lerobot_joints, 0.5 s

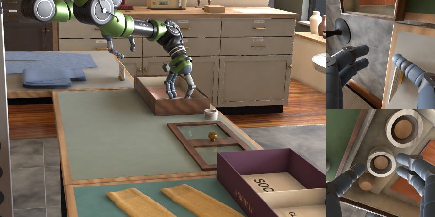R joints -25 18 62 -41 -79 -86, 550 -76 59, 0 0 -100, -50 87 0, 47, tips 0 -33 145, 12 31 147, -12 32 147. L joints 25 -6 107 -3 -105 -32, 459 358 153, 56 -6 -83, -82 9 -56, 35, tips 0 27 146, 12 -26 146, -12 -26 146. Torso joints 767. Base. Camera -121 -1893 545, 31 91 -27, 95 -31 2
{"right_j1.pos": -25.4, "right_j2.pos": 17.6, "right_j3.pos": 61.8, "right_j4.pos": -40.7, "right_j5.pos": -78.9, "right_j6.pos": -86.4, "right_grip.pos": 37, "right_thumb_x.pos": 0.0, "right_thumb_y.pos": -32.7, "right_thumb_z.pos": 145.5, "right_index_x.pos": 11.5, "right_index_y.pos": 31.5, "right_index_z.pos": 146.6, "right_middle_x.pos": -11.5, "right_middle_y.pos": 31.8, "right_middle_z.pos": 146.8, "left_j1.pos": 24.9, "left_j2.pos": -6.2, "left_j3.pos": 106.8, "left_j4.pos": -3.0, "left_j5.pos": -105.2, "left_j6.pos": -31.7, "left_grip.pos": 28, "left_thumb_x.pos": 0.0, "left_thumb_y.pos": 26.7, "left_thumb_z.pos": 145.7, "left_index_x.pos": 11.5, "left_index_y.pos": -25.7, "left_index_z.pos": 146.3, "left_middle_x.pos": -11.5, "left_middle_y.pos": -25.7, "left_middle_z.pos": 146.4, "t1.pos": 766.9, "forward.pos": 0.0, "left.pos": 0.0, "turn_left.pos": 0.0}

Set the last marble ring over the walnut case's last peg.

{"right_j1.pos": -17.5, "right_j2.pos": 16.8, "right_j3.pos": 69.2, "right_j4.pos": -38.8, "right_j5.pos": -74.5, "right_j6.pos": -102.6, "right_grip.pos": 42, "right_thumb_x.pos": 0.0, "right_thumb_y.pos": -35.7, "right_thumb_z.pos": 145.5, "right_index_x.pos": 11.5, "right_index_y.pos": 34.5, "right_index_z.pos": 146.5, "right_middle_x.pos": -11.5, "right_middle_y.pos": 34.8, "right_middle_z.pos": 146.8, "left_j1.pos": 24.9, "left_j2.pos": -6.1, "left_j3.pos": 106.7, "left_j4.pos": -3.1, "left_j5.pos": -105.3, "left_j6.pos": -31.6, "left_grip.pos": 28, "left_thumb_x.pos": 0.0, "left_thumb_y.pos": 26.2, "left_thumb_z.pos": 145.6, "left_index_x.pos": 11.5, "left_index_y.pos": -25.8, "left_index_z.pos": 146.2, "left_middle_x.pos": -11.5, "left_middle_y.pos": -25.8, "left_middle_z.pos": 146.3, "t1.pos": 766.9, "forward.pos": 0.0, "left.pos": 0.0, "turn_left.pos": 0.0}
